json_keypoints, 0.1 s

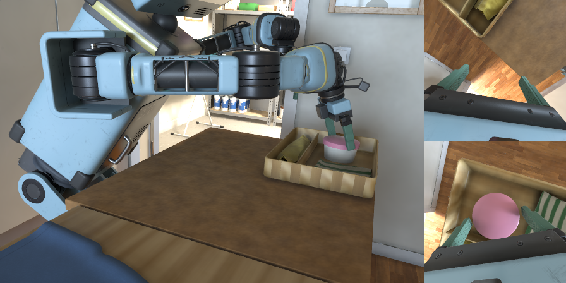R 648 54 861, 33 10 -94, 27 -96 0, 110. L 463 236 942, -1 0 -100, -96 -27 1, 110. Base. Camera 462 -955 1129, -17 94 -29, 98 19 5
{"right": {"points": [608.1, 43.0, 973.9, 630.1, 116.9, 861.4, 665.6, -8.0, 861.2]}, "left": {"points": [463.5, 236.6, 1062.4, 400.0, 218.6, 942.9, 525.1, 253.9, 941.9]}, "base": [0.0, 0.0, 0.000]}

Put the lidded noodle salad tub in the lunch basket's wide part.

{"right": {"points": [607.7, 42.5, 978.8, 629.8, 116.5, 866.3, 665.2, -8.4, 866.1]}, "left": {"points": [463.6, 236.3, 1062.4, 400.2, 218.3, 942.9, 525.3, 253.6, 941.8]}, "base": [-0.1, 0.1, 0.000]}
